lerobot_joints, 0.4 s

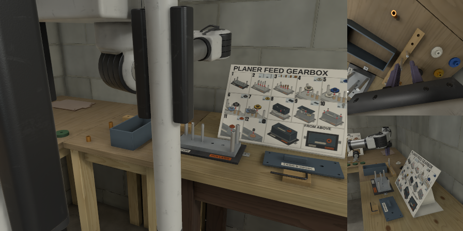R joints 21 95 -87 99 96 -92 122, 694 247 149, -1 0 -100, 69 73 -1, 26. Torso joints 640. Base. Camera -257 -343 399, 86 41 -31, 42 -91 -1
{"j1.pos": 21.3, "j2.pos": 95.3, "j3.pos": -86.9, "j4.pos": 99.1, "j5.pos": 96.1, "j6.pos": -92.3, "j7.pos": 121.5, "grip.pos": 23, "t1.pos": 639.9, "forward.pos": 0.0, "left.pos": 0.0, "turn_left.pos": 0.0}

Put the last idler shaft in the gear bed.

{"j1.pos": 20.3, "j2.pos": 92.9, "j3.pos": -89.1, "j4.pos": 98.7, "j5.pos": 92.9, "j6.pos": -90.2, "j7.pos": 123.1, "grip.pos": 23, "t1.pos": 640.0, "forward.pos": 0.0, "left.pos": 0.0, "turn_left.pos": 0.0}
